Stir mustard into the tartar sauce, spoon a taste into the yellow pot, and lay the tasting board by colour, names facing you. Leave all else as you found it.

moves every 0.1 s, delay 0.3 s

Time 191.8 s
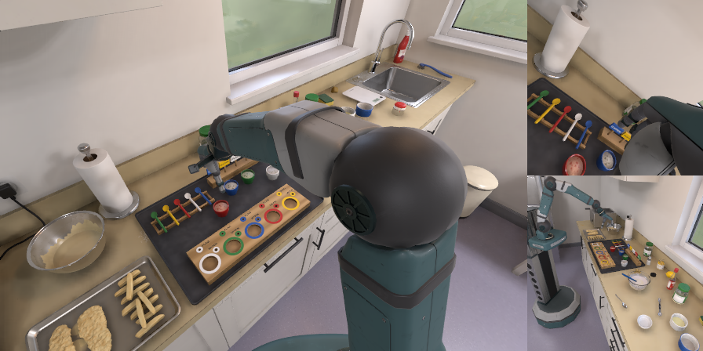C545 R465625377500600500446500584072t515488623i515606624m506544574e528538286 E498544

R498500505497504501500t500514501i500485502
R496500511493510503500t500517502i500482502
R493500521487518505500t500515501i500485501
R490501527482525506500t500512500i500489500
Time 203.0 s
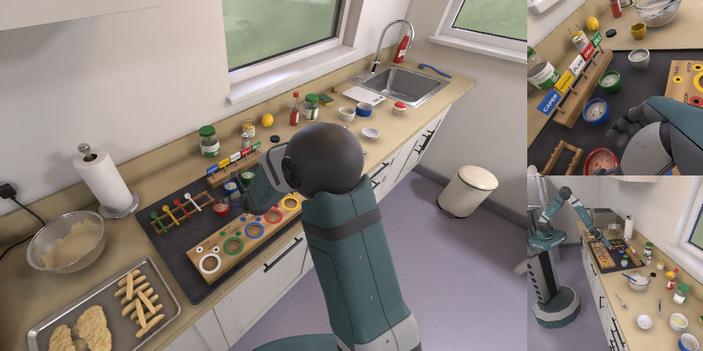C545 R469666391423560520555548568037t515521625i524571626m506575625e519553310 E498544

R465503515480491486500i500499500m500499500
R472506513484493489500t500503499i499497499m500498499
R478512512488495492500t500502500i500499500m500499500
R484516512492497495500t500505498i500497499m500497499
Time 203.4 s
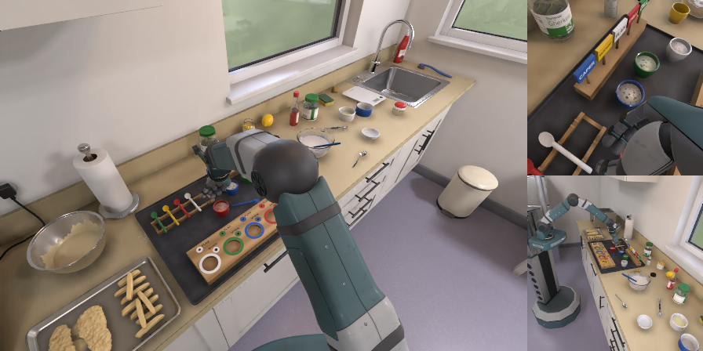C545 R451667396441579481558557558016t515531625i524562626m506562625e508568320 E498544

R489518511t500504499
R493515508499499500500t500499500i500501500m501500500
R497508505t500498501
R499502502m500501501
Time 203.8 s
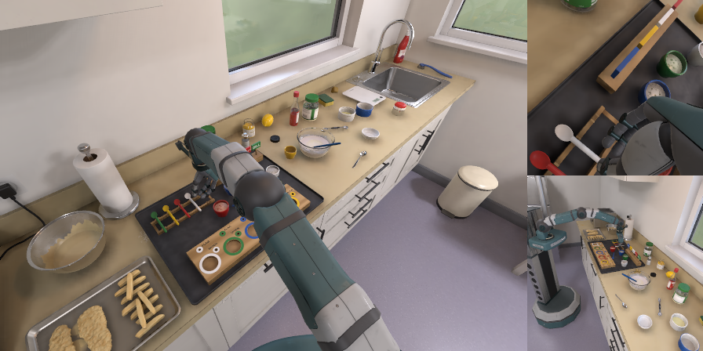C545 R442672400454580462561560552012t515533624i524560625m506561625e499595329 E498544

hold
hold
hold
R498503498
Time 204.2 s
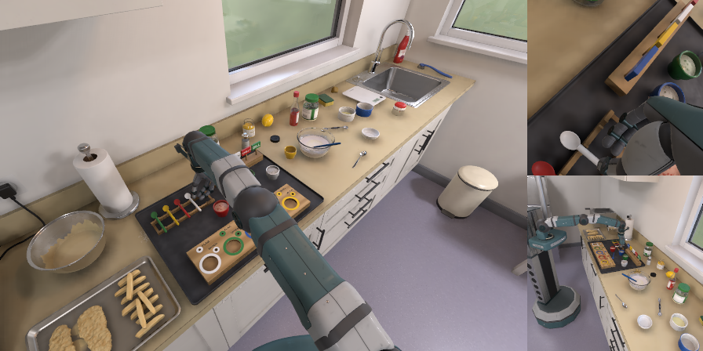C545 R440676402454580461561560552012t515533624i524560625m507561625e498606331 E498544

R496507496500499500500
R495510494
R494511493500498500500
R494509494
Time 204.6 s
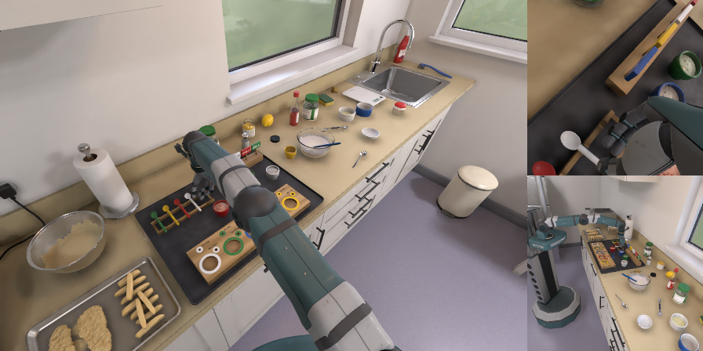C545 R440676402454580461561560552012t515533624i524560625m506561625e497605331 E498544

R495508496
R498505498
hold
hold
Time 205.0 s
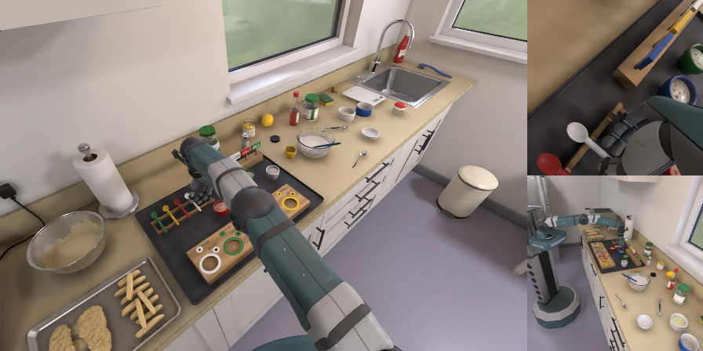C545 R438680400455580460560560553012t515533624i524560625m506561625e496606330 E498544

hold
Rt500505500i500496500m500495500
hold
Rt500505500i500495500m500495500
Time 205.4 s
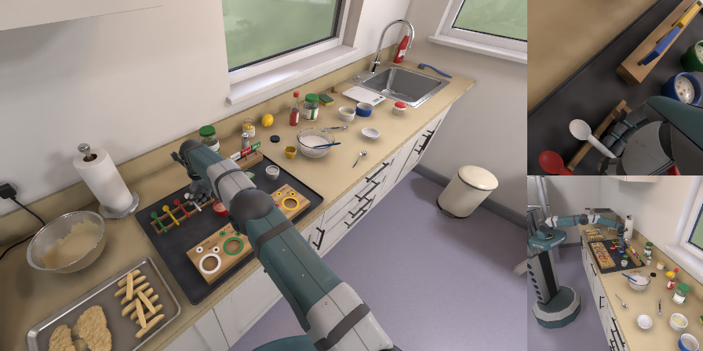C545 R437682399455580460560560553012t515533624i524560625m506560625e496606330 E498544

Rt500501500i500495500m500499500
Ri500498500
Rt500505498i499499499m500497498
R500499500t501507498
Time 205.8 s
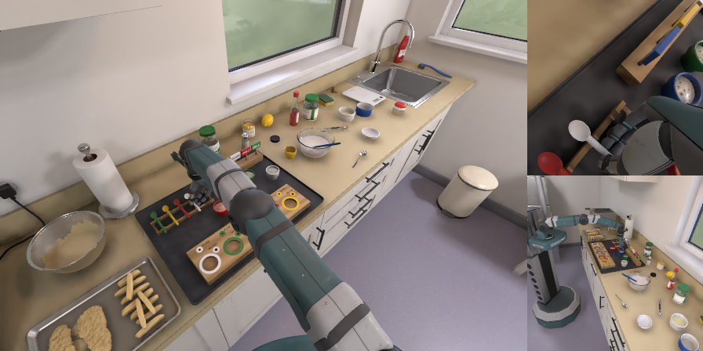C545 R437682399455580460560560553006t515536625i524557625m506557626e496606330 E498544

R500496500t501507498i499498499m500496499
R501493500m500497499
R502487499502500501500
R503482497504501503500
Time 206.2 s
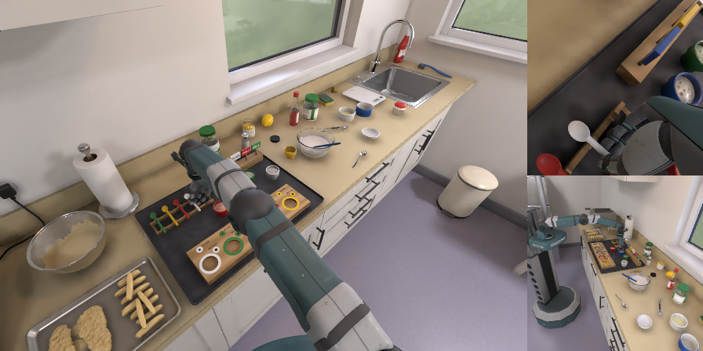C545 R437682399455580460560560553005t515537624i524556625m506556625e496606330 E498544

R505478492509502506500
R507480486512503509500
R511482480515503511500
R514485473517504514500
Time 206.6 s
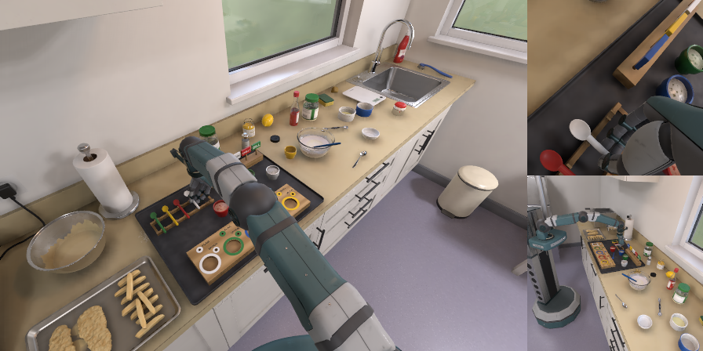C545 R437677399453580462559560554004t516537624i523557625m507556625e497598329 E498544

R517488468519504516500
R519490465520504517500
R520492465520504518500
R520493465520504518500
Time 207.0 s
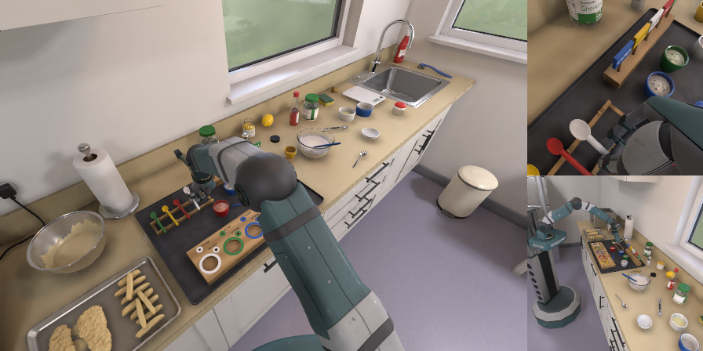C545 R440669392440578481552556564004t516537624i523557625m507556625e504569318 E498544

R519493465519503519500
R518493465519503519500
R518495466519503520500
R518498468519502520500
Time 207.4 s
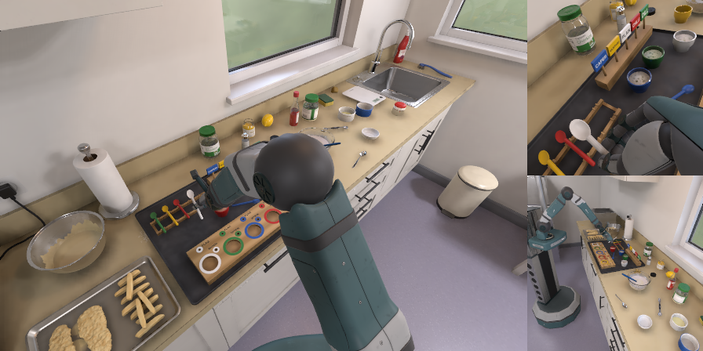C545 R448664379422562506543548576004t516537624i523557625m507556625e512553306 E498544

R519502470519502521500
R519506473518502521500
R519510475517502520500
R518513477515501518500t499506498
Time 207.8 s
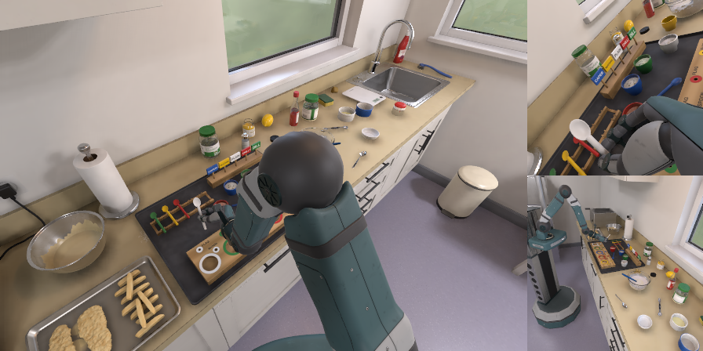C545 R455661366409534522535537586004t516537624i523557625m507556625e512552304 E498544

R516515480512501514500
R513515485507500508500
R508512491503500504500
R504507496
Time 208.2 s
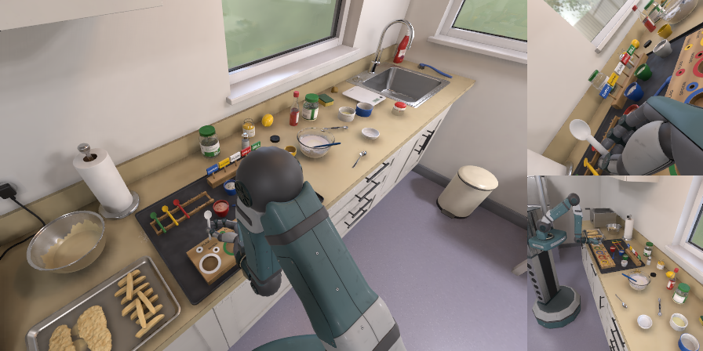C545 R463662356404503529529524593004t515537624i523557625m507556625e502568316 E498544

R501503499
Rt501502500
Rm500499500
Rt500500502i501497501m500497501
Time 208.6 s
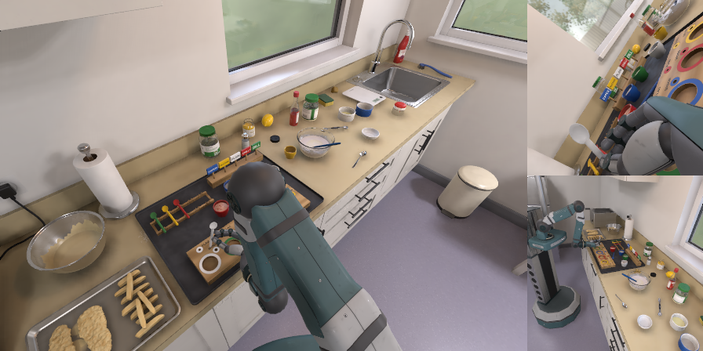C545 R467666352405493529527520594000t515540623i523555625m506554625e498580322 E498544

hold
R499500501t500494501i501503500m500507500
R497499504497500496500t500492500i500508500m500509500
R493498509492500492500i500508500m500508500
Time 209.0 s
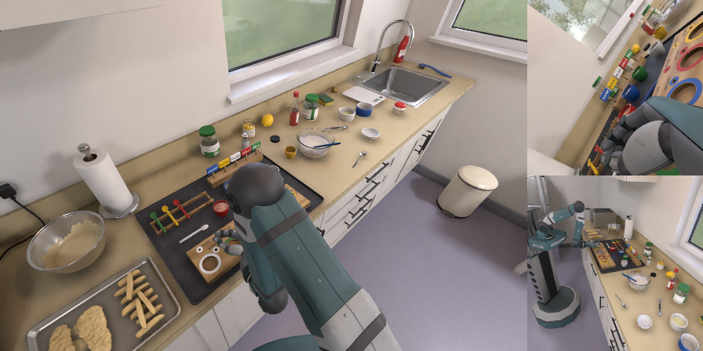C545 R467666352405493529527520594000t515542624i523554625m506553625e498580322 E498544

R486497518485499485500t500495500
R479496526479499478500
R476495530476498474500
R476495531474497473500
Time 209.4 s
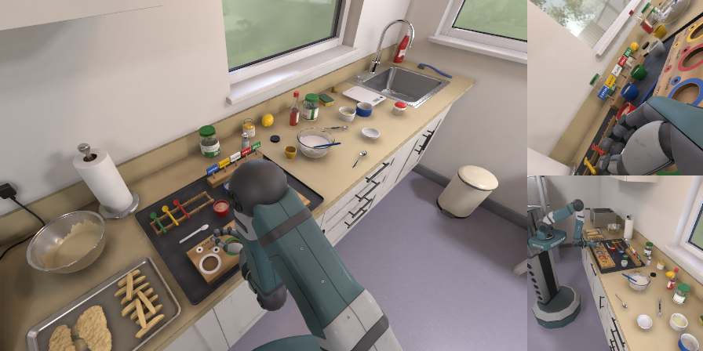C545 R465666353404500529528523593009t515535625i524559626m506560625e500575320 E498544

R475496534473496473500
R474496536472496473500
R473497537472495473500
R473498538471494474500
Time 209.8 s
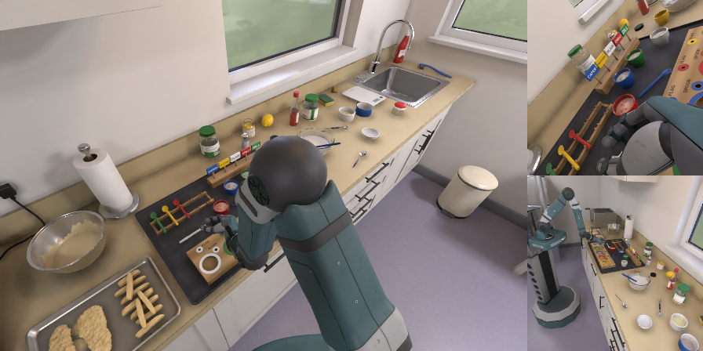C545 R455666365410538520536541584013t515533625i524560626m506561626e510554306 E498544

R475501536473495477500
R477503532478495481500
R479504528481496485500
R481507525484497488500
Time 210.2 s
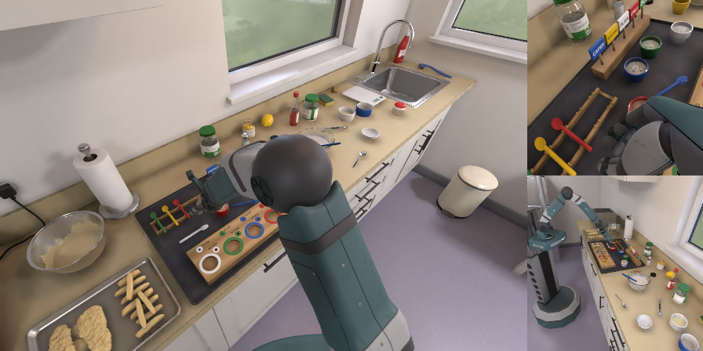C545 R444666379430571493548555568013t515533625i524560626m506561626e509556307 E498544

R483514522487497490500
R486519517492498494500
R489520512497499498500
R493513507
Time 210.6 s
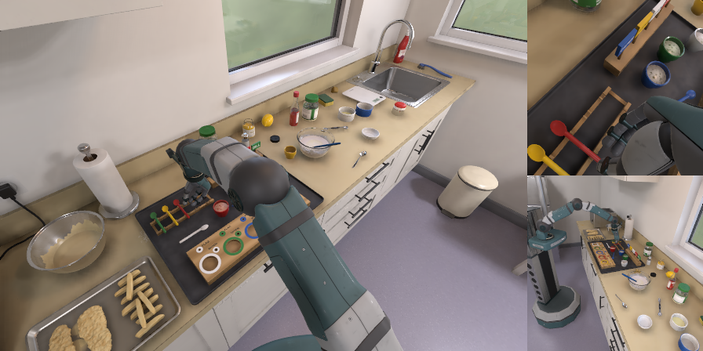C545 R436668389449580468559560555013t515533625i524560626m506561626e499578321 E498544

R497506503
hold
R500499501500500500500
hold
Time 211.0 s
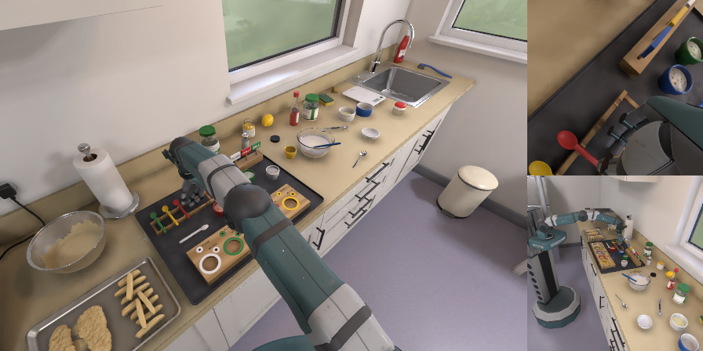C545 R432676394454580461561560551013t515533625i524560626m506561626e494600327 E498544

hold
R500500499
R499502498
R497504497
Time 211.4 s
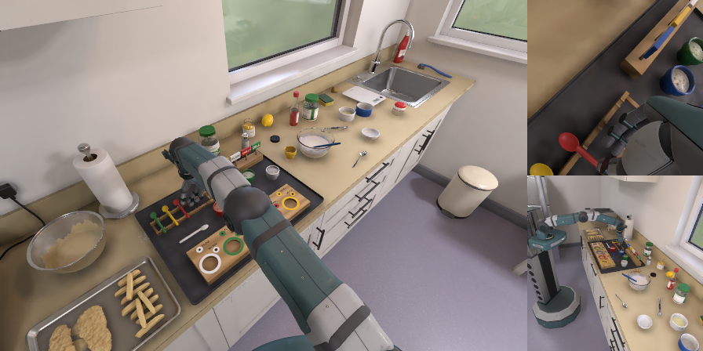C545 R432676395454580461561560552013t515533625i524560626m506561626e494601328 E498544

R495507495
R494508493
R494508494
R495508496
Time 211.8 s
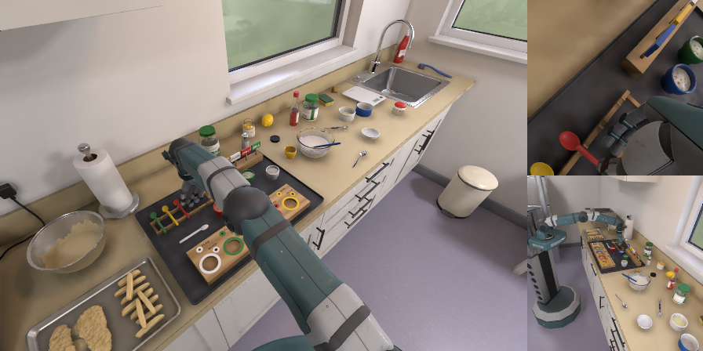C545 R431677394454580461561560552013t515533625i524560626m506561626e493601327 E498544

R496508497
R497506497500499500500
hold
hold
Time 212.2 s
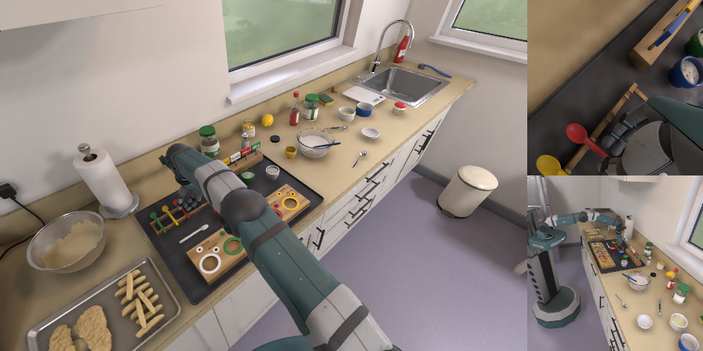C545 R429680392454580461561560552013t515533625i524560626m506561626e492602327 E498544

hold
hold
Rm500502500
hold
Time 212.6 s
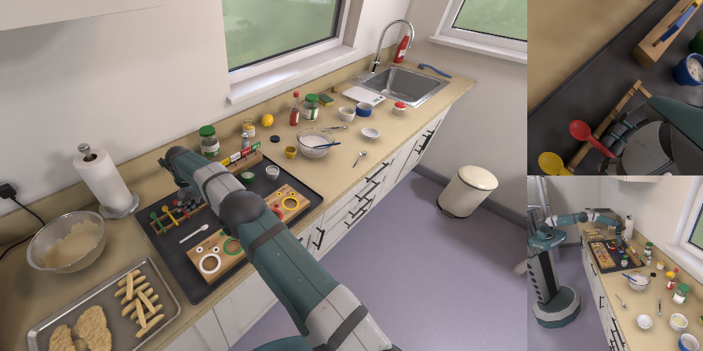C545 R428682391455580461560560552012t515533625i524560626m506560625e491603326 E498544

hold
R500501500
hold
Rm500503502
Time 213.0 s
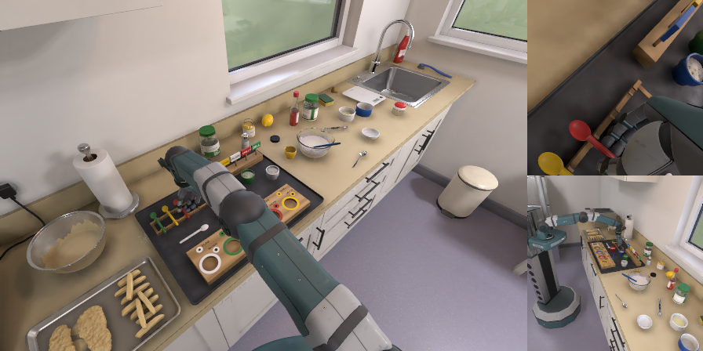C545 R428682391455580461561560552012t515533625i524560626m506560625e491603326 E498544

hold
hold
Rm500503501
hold
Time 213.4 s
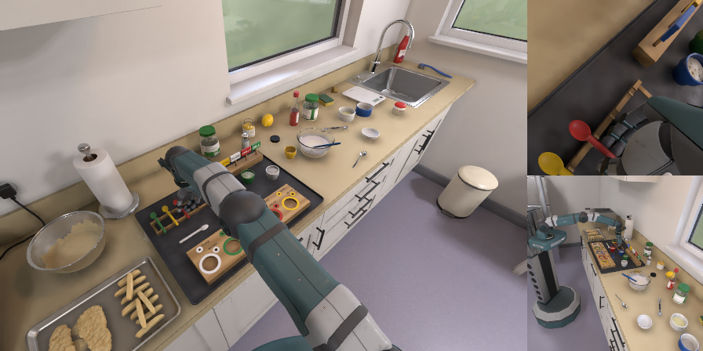C545 R428682391455580461561560552012t515533625i524560626m506560625e491603326 E498544

hold
hold
Rm500504501
hold
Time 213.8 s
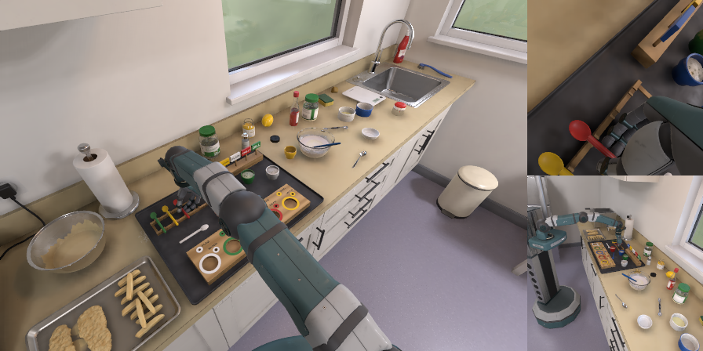C545 R428682391455580461560560552012t515533625i524560626m506560625e491603326 E498544

hold
hold
hold
hold
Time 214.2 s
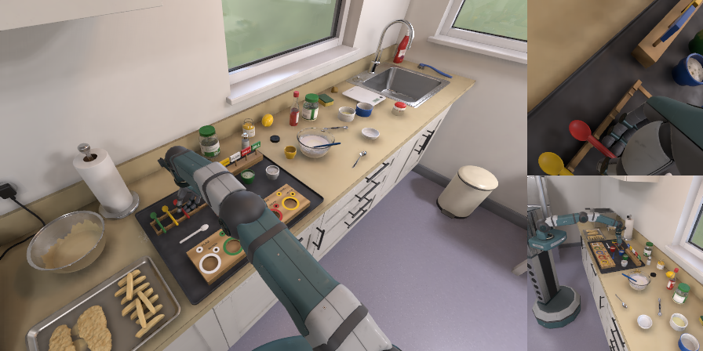C545 R428682391455580461560560552012t515533625i524560626m506560625e491603326 E498544

hold
Rt500502500i500498500m500502501
Rt500506500i500494500m500496501
Rm500496500
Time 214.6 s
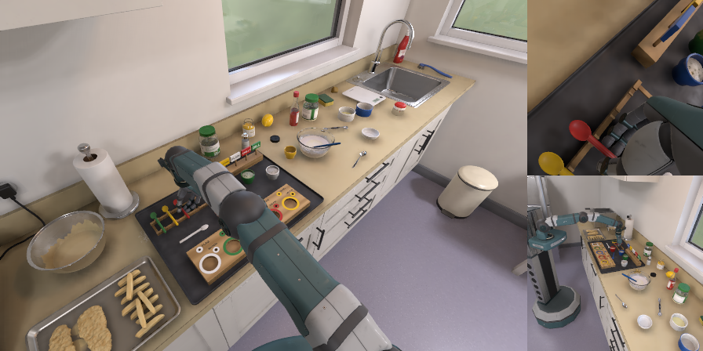C545 R428682391455580461560560552012t515533625i524560626m506560625e491603326 E498544

Rt500506500i500493500m500495500
Rt500501499i499498499m500494499
Rt500504498i499497498m500498499
Rt501509497i499496498m500498498
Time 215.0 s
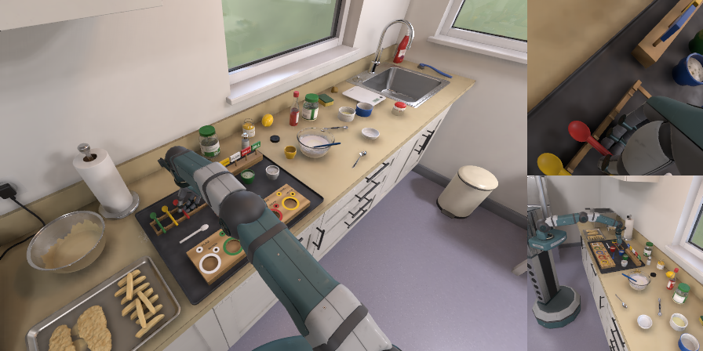C545 R428682391455580460561560552006t515536625i524557626m506558626e491603326 E498544

hold
Rt501508498
hold
hold
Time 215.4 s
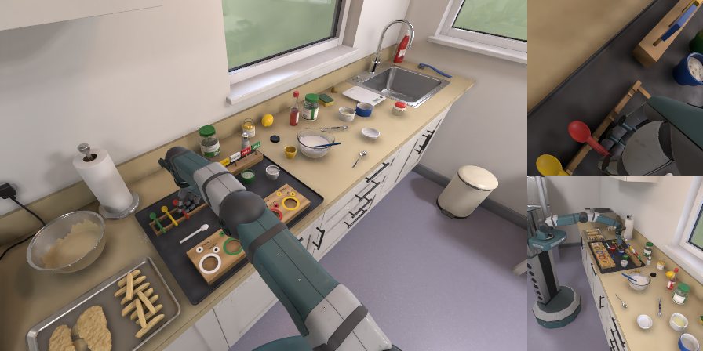C545 R428682391455580461561560552004t515536625i524555625m506556625e491603326 E498544

hold
R500496500
R501491500
R501486501
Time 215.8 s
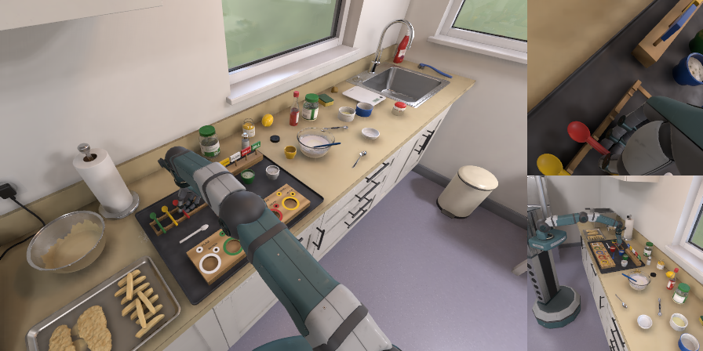C545 R428682391455580461561560552004t515537625i525555626m507556625e491603326 E498544

R502485501
R501489501
hold
hold
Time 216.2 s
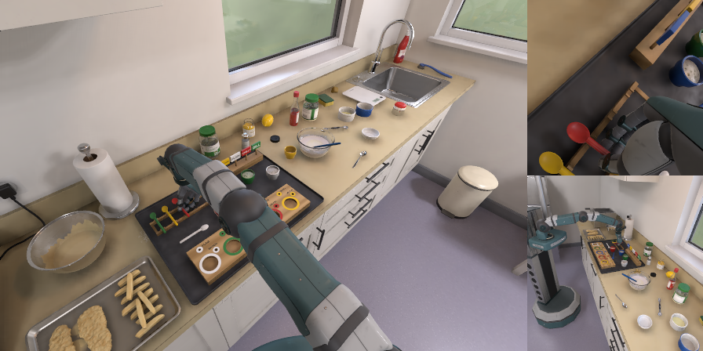C545 R428679391454580461561560552004t515537625i525555626m507557625e492601326 E498544

hold
R505497501502501502500
R511493502505503504500
R522486503509505507500
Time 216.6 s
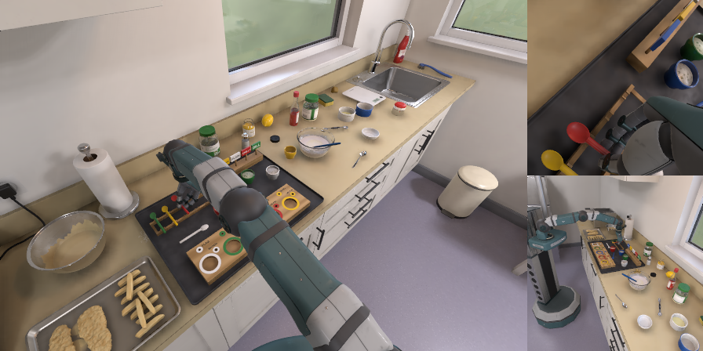C545 R428676392455580461561560552004t515537625i525555626m507557625e492600326 E498544

R532484504512507510500
R542484506514509511500
R549488507515510511500
R553492509515511510500
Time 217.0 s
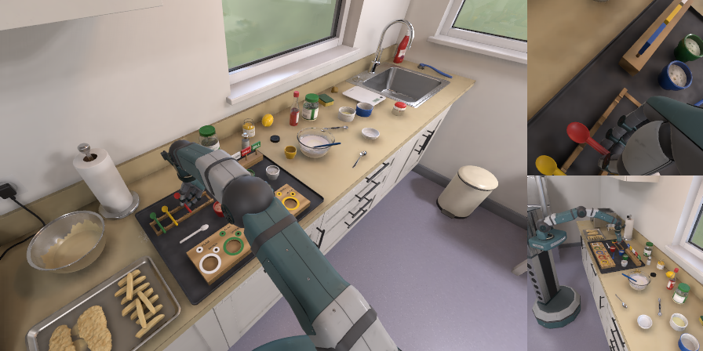C545 R433674393449580468559560554004t515537625i525555626m507557625e496587324 E498544

R555494509515511510500
R556495510515512510500
R556495510515512509500
R555495510515512509500
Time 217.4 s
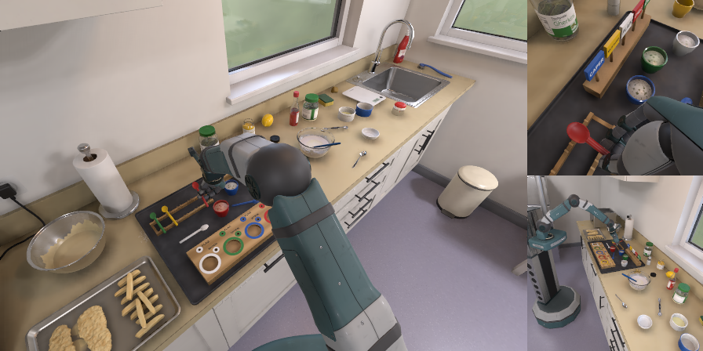C545 R450668397434575492558557558004t515537625i525555626m507557625e509565318 E498544

R555495510516512508500
R554495511516512508500
R551495510516511507500
R534497507510507505500
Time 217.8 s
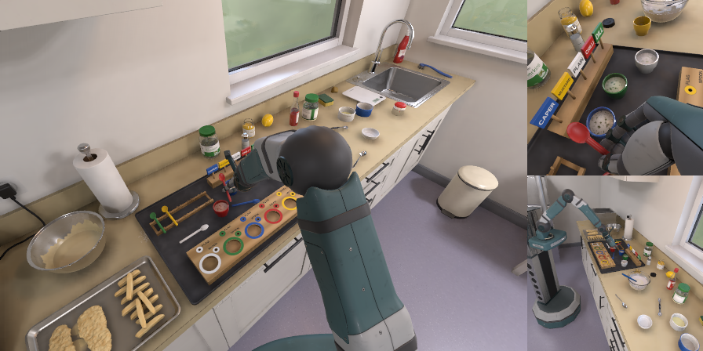C545 R472665401425564519560552560004t515537624i525555626m507557625e520556314 E498544

R514499503504503502500
hold
hold
hold
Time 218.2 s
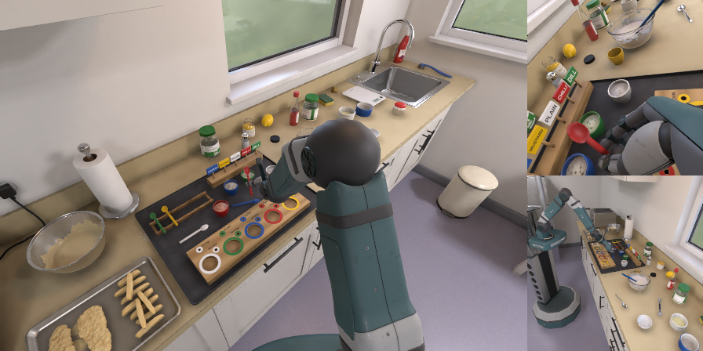C545 R490663406424550542564546561004t515537624i525555626m507557625e527554315 E498544

R501500500500500500500
R511499502504503501500
R531497506510507504500
R545496508515510506500
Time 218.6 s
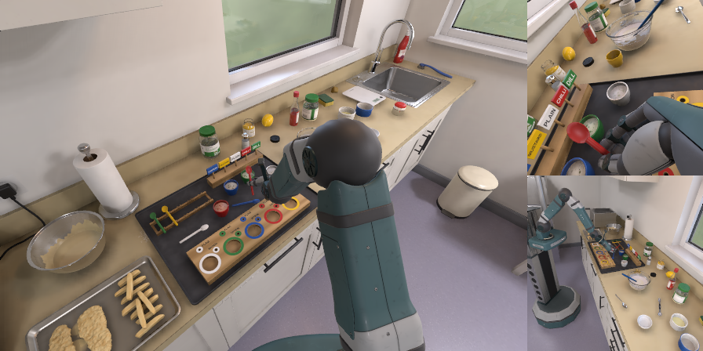C545 R491663406424550542565546561004t515537624i525555626m507557625e527554315 E498544

R547496506517510506500
R538499499519509506500
R526502490520506506500
R516505482520504506500
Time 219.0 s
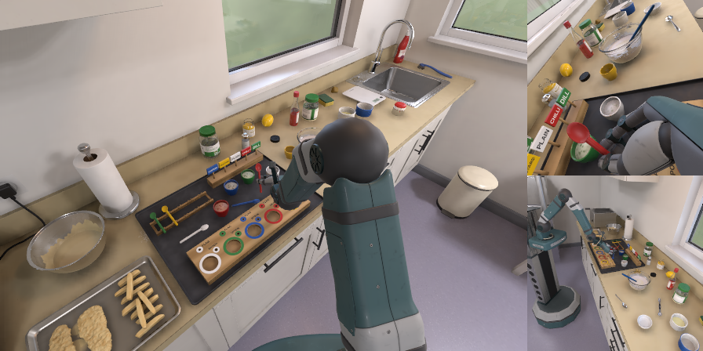C545 R501661408426541554567542561004t515537624i525555626m507557625e531555317 E498544

R510507478521502507500
R506509476520501507500
R504511477517501506500
R504512480512500504500
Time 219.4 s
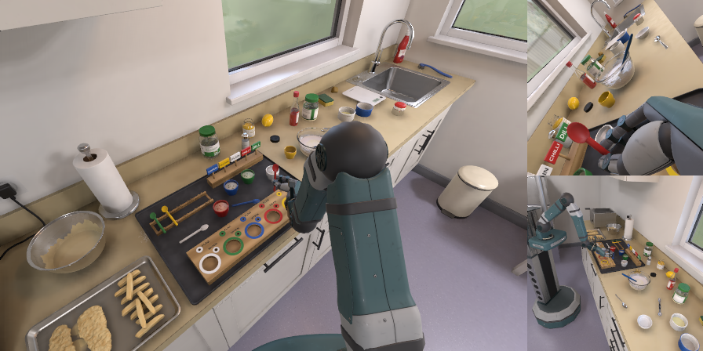C545 R513661406429518568570531565004t515537624i525555626m507557625e534561324 E498544

R503512484507500502500
R501509490503500501500
R500505495t502507499
hold
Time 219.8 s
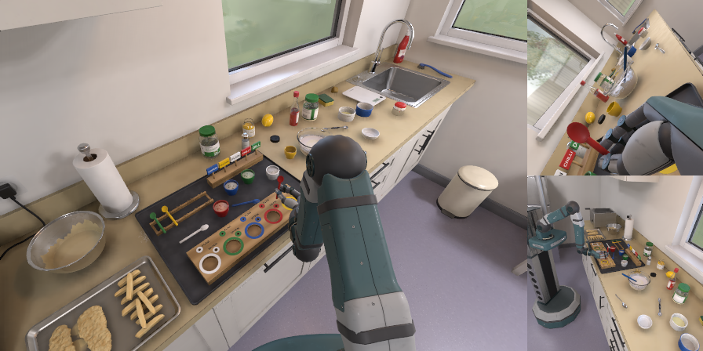C545 R516664397430497571569521570004t515537624i525555626m507557625e533575333 E498544

hold
hold
R498501500502499497500
R496502499504499494500
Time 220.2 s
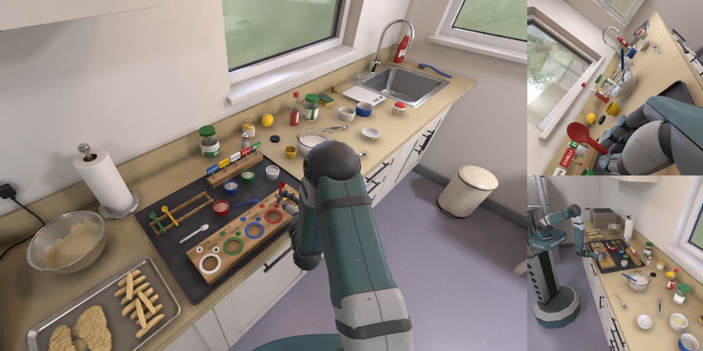C545 R516666394430494571569519570004t515537625i525555626m507557625e533578336 E498544

R495503499506499492500
R496504498506499492500
R497506499504499494500
R499507499
